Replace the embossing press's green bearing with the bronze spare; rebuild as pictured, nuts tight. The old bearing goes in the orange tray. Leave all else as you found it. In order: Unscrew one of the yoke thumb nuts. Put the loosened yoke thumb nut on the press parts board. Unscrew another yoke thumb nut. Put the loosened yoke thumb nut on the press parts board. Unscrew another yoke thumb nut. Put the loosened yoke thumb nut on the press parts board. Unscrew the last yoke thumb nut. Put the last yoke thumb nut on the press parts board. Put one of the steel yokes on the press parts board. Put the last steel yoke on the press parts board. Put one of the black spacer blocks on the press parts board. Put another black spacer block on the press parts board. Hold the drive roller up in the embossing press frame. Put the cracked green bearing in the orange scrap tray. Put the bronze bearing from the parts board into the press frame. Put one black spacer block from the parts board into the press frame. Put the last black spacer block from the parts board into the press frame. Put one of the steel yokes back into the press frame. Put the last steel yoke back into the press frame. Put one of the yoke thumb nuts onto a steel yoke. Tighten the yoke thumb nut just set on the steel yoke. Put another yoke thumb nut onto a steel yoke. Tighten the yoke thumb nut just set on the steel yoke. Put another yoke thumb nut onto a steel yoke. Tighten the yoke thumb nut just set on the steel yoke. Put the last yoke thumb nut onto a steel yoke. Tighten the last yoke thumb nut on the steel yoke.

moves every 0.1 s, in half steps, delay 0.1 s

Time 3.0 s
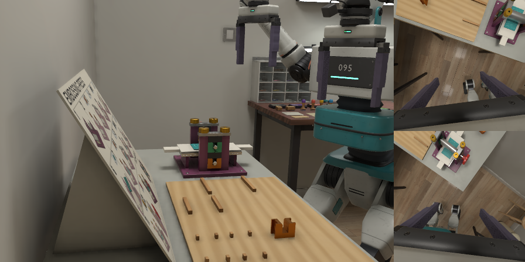C512 R546513566499600500438500579128e551460640 L589530484500600500438500579128e663475484

hold
B500500504
B501500515
B503500530
L503500497 B504500544
R500500497 B505500555
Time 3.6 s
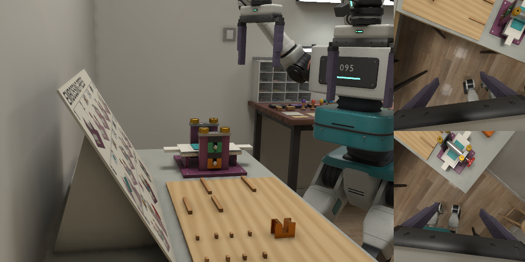C512 R547513559500600500433500575128e549460635 L596530480500600500433500574128e668475484

B506500563
R502500499 B506501568
B506501570
R502500499 B506500568
B505500563
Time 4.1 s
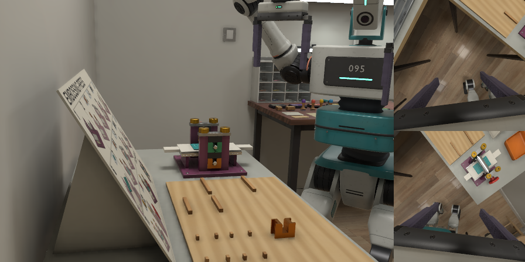C512 R560513532499600500417500556128e542459607 L627530468500600500417500555128e695475490

B504500555
B504500544
B503500531
R498500501 B502500517
R497500503 L496500501 B503500505
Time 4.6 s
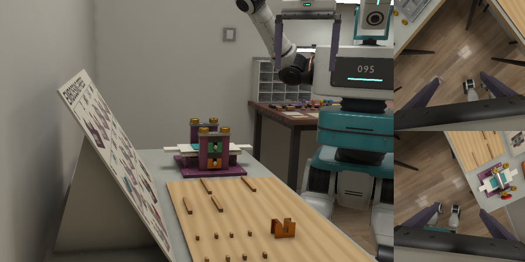C512 R571513516499600500409499540128e542459584 L648530465500600500408500540128e714475499

B510500499
B522500499
B534500500
B544500500
B552500500
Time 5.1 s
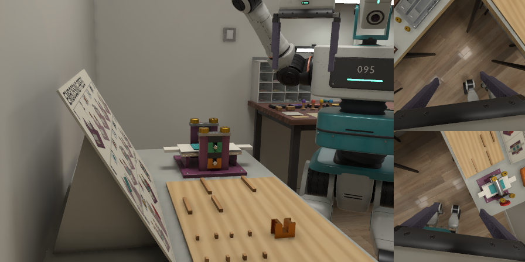C512 R566513506499600500408500540128e538460576 L644530455500600500408500540128e710475491

B559500500
B562500500
B564500500
B563500500
B560500500
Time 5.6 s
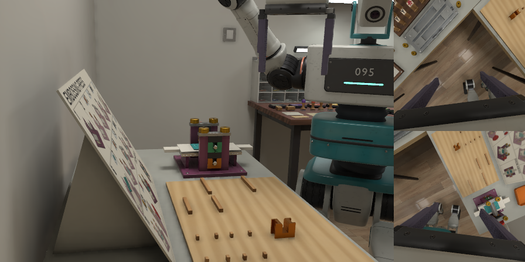C512 R553513475500600500408500540128e525460546 L630530424500600500408500540128e697475461

B555500500
B548500500
B540500500
B530500500
B518500500
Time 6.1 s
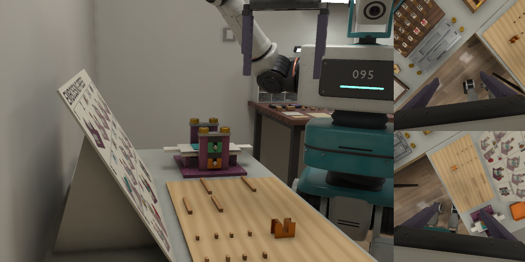C512 R542513450500600500408500540128e513460519 L619530398500600500408500540128e685475435

B507500500
B501500495
B500500486
R500500500 B502500476
R498500501 B505500467
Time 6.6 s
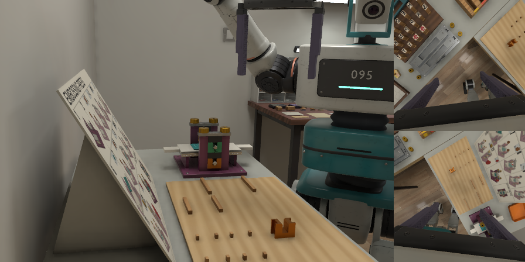C512 R538513450499600500410500543128e511460517 L614530396500600500410500543128e682475429

B506500458
L497500499 B506500450
B507500443
B507500437
B508500431
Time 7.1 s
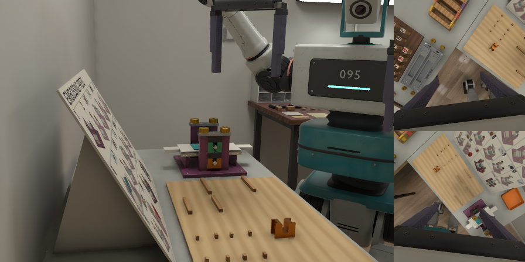C512 R524513463500600500419500559128e509460533 L588530395500600500419500559128e662475417

R499500503 B508499427
L498500501 B509499424
B509499422
B509500422
B508500423
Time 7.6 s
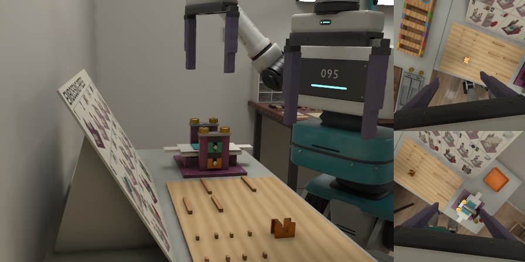C512 R506513488500600500440500580128e512460559 L548530405500600500439500580128e626475404

B508499424
R500500500 B508499427
B508499431
B507500437
B507500444
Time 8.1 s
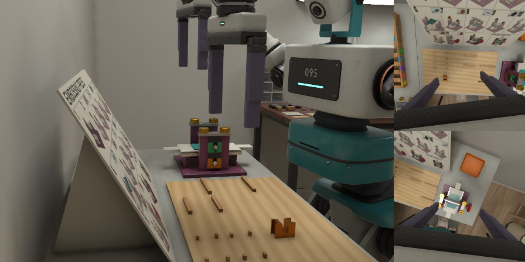C512 R497513517500600500464500593128e523460583 L514530425500600500464500593128e588475403

B506500451
L501500498 B505500458
R501500498 B503500467
B502500477
B502500487
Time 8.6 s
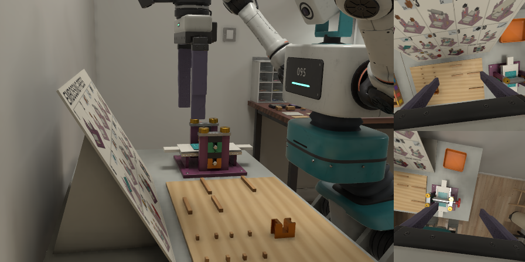C512 R495513534500600500480500598128e533460596 L497530441500600500480500598128e564475407

R499500497 L501500498
hold
L503500499
hold
hold
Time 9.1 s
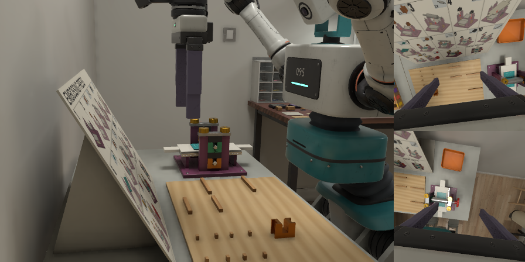C512 R495513535500600500481500598128e534460597 L496530442500600500481500598128e562475407

R501522503500500500460
R504548508500500500460 L501502503500502500460
R502574513500500500460 L506508519500510500460
R503590516500500500460e490522530 L515514537500520500460
R506596519500500500460e492522529 L524524559500532500460
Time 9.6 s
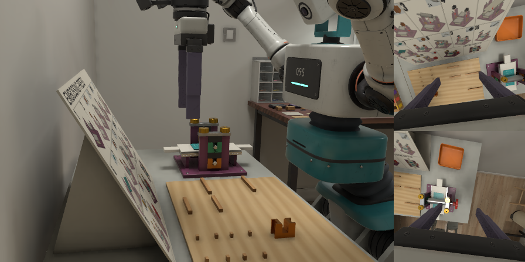C512 R495525537499600500481499598094e532463601 L497531445500600500487500599109e562475407

R509590524500500500472e493526533 L530530573500542500460
R517560550e509526554 L532532580500546500460
R524524578 L533532583500546500479
R531496591498498499500e534542592 L535532584501546498500
R531482595e540548589 L535530584501546498500
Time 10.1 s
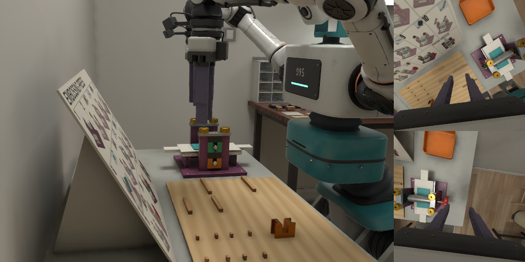C512 R500541551499600500481500598060e534470615 L506539466499600499527501596037e558475410

R531478597 L534526586503548499500
R531476595 L534518586502548501500e472496539
R531478591e540562564 L534512581500544500500e473492544
R528480585 L529506575500538500500e475494544
R520484566 L523504558503530499500e480496533
